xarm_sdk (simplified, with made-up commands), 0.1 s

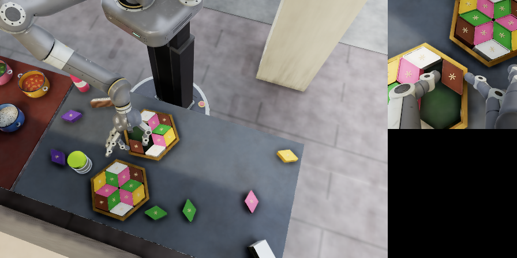R 413 228 852, 31 42 -86, 81 -59 1, 53, tips 0 -39 176, 30 118 162, 0 37 178, -30 118 162. Camera 628 681 2034, -33 -23 -92, -60 80 2
arm.set_servo_cartesian([412.5, 228.2, 852.2, 179.7, -31.0, 54.3])
arm.set_gripper_position(296)
arm.move_thumb(0.0, -38.8, 175.6)
arm.move_index(30.3, 117.9, 162.3)
arm.move_middle(0.0, 37.4, 178.1)
arm.move_ring(-30.3, 118.1, 162.3)

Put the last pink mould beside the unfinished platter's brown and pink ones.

arm.set_servo_cartesian([412.6, 228.3, 856.1, 179.7, -31.0, 54.3])
arm.set_gripper_position(305)
arm.move_thumb(0.0, -39.5, 175.7)
arm.move_index(30.3, 123.9, 157.3)
arm.move_middle(0.0, 37.9, 178.1)
arm.move_ring(-30.3, 124.1, 157.3)
